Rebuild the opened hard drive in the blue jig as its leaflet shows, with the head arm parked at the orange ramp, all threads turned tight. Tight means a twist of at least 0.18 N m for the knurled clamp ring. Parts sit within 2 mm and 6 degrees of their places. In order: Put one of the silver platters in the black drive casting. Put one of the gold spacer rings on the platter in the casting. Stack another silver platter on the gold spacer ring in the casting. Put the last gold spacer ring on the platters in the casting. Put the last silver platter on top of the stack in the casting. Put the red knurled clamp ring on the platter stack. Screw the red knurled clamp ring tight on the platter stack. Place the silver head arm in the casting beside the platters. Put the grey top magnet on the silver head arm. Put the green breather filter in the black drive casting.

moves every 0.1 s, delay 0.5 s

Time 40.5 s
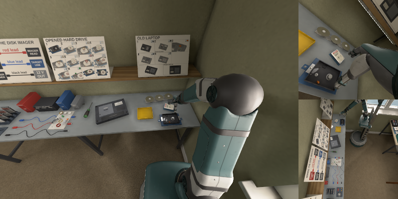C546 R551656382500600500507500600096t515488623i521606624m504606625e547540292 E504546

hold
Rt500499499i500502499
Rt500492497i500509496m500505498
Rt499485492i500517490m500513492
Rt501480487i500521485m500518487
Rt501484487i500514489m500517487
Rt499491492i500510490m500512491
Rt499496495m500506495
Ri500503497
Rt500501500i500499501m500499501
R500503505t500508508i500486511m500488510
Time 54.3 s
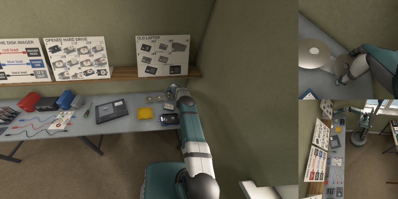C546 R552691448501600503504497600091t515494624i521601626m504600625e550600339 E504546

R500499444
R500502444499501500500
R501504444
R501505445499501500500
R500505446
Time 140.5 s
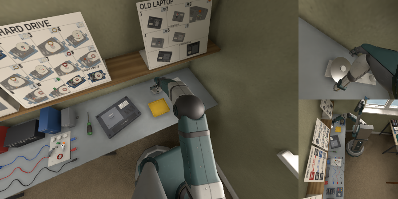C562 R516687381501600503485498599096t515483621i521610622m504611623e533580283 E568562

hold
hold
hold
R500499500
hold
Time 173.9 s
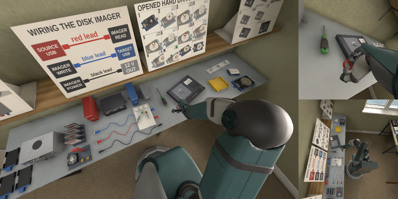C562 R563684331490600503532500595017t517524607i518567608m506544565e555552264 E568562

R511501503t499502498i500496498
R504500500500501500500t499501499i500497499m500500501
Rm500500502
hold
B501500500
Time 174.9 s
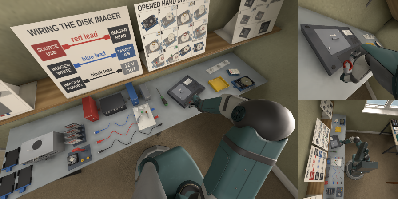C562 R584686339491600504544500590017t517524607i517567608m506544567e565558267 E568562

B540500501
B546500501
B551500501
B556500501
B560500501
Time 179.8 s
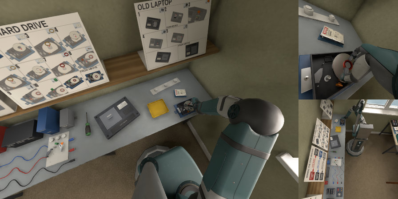C562 R585693338491600503545501590017t517524607i517569609m506543568e567563270 E568562

Rt499499502m500500502
Rt498499502m500500501
R498501500498499500500t499499501m500500501
R497500499496497500500t500498501
R494498498493495499500t501498500i499500501
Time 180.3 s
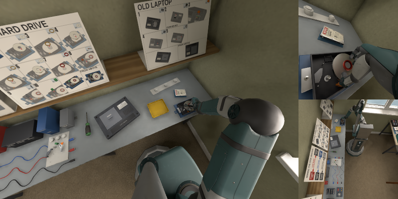C562 R585693338491600504545500590036t515512611i515583613m506543573e567562270 E568562

R491496496490492499500t502498500
R490495495490491499500t502499500
R492494495491492499500t501500500i500499500
R495496494493494499500t500501500
R498498495
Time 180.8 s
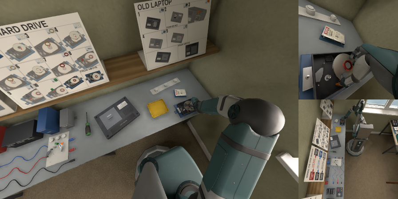C562 R584692337492600498541505591037t514511613i515583613m506543574e566562270 E568562

R503499497499500500500i501500499
R508500498500502500500
R512500496500503500500i501498499
R514500493500503500500i500497500
R512501490500503500500i499496500
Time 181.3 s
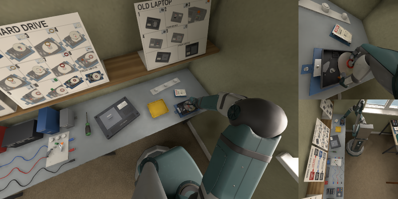C562 R581690334495599484530517594037t515511613i514584614m506543574e564559268 E568562

R508501487i499495500
R504501484499502500500
R500501483i500494500
R494502485i501494500
R490502489500499500500i501494500
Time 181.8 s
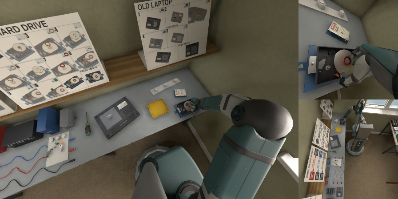C562 R586690332494599484534517593038t515511613i516585613m506543574e566559267 E568562

R487502493500498500500
R486501496499497500500
R486501501499497500500i500501501
R487501505500497500500i500503501
R489500509500497500500i500504501
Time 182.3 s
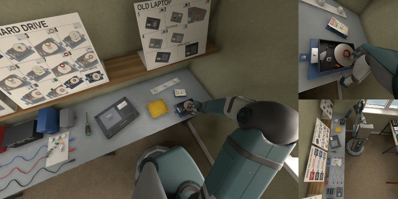C562 R585690325494599484535517592035t515511613i515580613m506543574e566556265 E568562

R492500512i500505501
R496501514i500505501
R501501514500499500500i500505500
R506500513500500500500i500506500
R510500511i499506500
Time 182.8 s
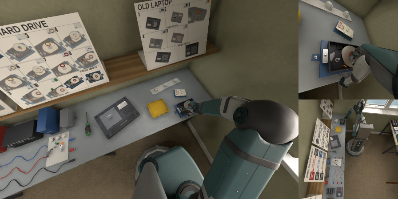C562 R579690326495599484530517594035t515511613i515579613m506543574e563556266 E568562

R513500507500502500500
R515500503500503500500
R515500498500504500500i498501500
R514500494500503500500
R511500490500503500500i499497500
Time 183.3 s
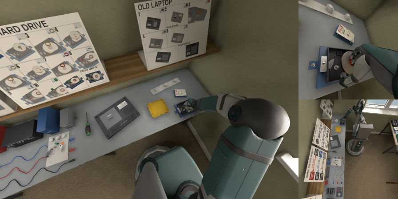C562 R580690333495599483529517594037t515511613i516584613m506543574e563559268 E568562

R508500488i500496500
R503500486500502500500i501495500
R499501486i501494500
R494501486i501494500
R490501488499498500500i501493500
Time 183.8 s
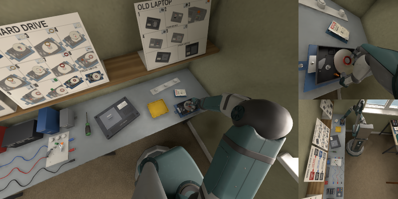C562 R586690332494599484534517593039t515511613i514587613m506543574e566559267 E568562

R487501492
R485501497499497500500
R485501502500496500500i501499500
R486501506500496500500i501501500
R488501509500497500500
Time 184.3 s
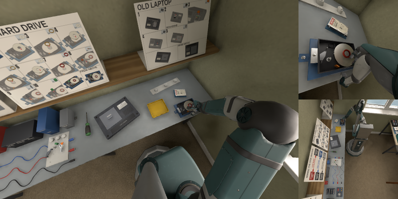C562 R585690325494599484535517592036t515511613i515582613m506543574e566557265 E568562

R491501512499498500500i500503501
R496500513i500504501
R501500514500499500500i499505501
R505500513500500500500
R509500511500501500500i499506500
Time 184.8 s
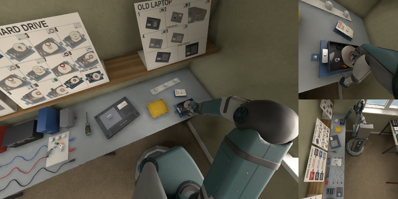C562 R579690326495599484530517594035t515511613i516578613m506543574e563556266 E568562

R513500508500502500500i498506500
R516501503500503500500i498506500
R516501497500504500500i498503500
R514500494500504500500
R511500490500503500500i499498500
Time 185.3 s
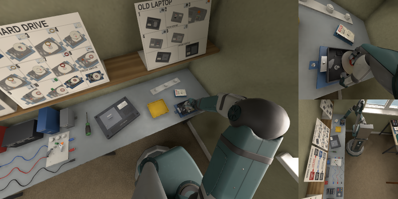C562 R580690333495598483529517594036t515511613i517581613m506543574e563559268 E568562

R508500488500502500500i499497501
R503500486i500496501
R499500486i501494500
R494500487i501493500
R490500488
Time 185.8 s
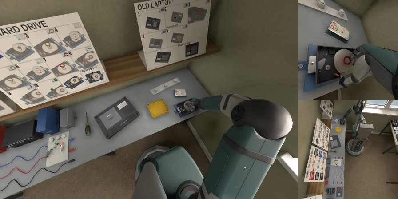C562 R586690332494598484534517592039t515511613i514587613m506543574e566559267 E568562

R487500492500498500500i501494499
R485501497500497500500
R485502502499496500500
R487501505499496500500i500501500
R489500509500497500500i500502501
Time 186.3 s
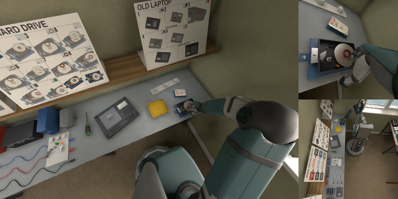C562 R585690325494599484535517592036t515511613i514582614m506543574e566557265 E568562

R492500512500498500500i500503501
R497500514i500504501
R501501514i500504501
R505500514i500506501
R509500511500501500500i499507501
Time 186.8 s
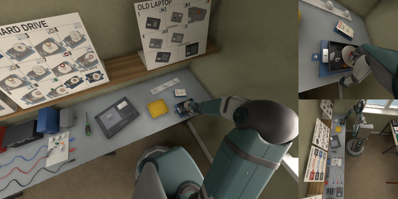C562 R578690327495599484530517594035t515511613i515579613m506543574e563556266 E568562

R510500507i498507501
Ri498506500
R504500500500501500500
Ri499500499
hold
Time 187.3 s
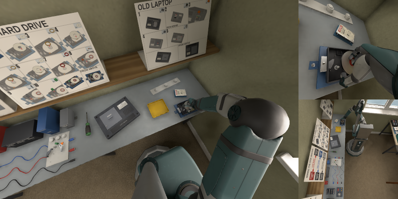C562 R580690333495598483529517594036t515511613i517582614m506543574e563559268 E568562

Ri499498500
Ri500497500
R505500499500501500500
R511500499500502500500i500496500
R513500496500503500500
R513501492500504500500i500496500
